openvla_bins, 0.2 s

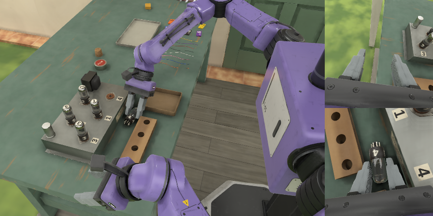R -100 17 923, -25 95 21, -90 -31 30, 32. L -164 174 591, -78 22 59, 30 -69 66, 54. Camera 697, 0 -69 -72

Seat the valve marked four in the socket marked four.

128 128 128 128 128 128 0 128 128 128 128 128 128 145
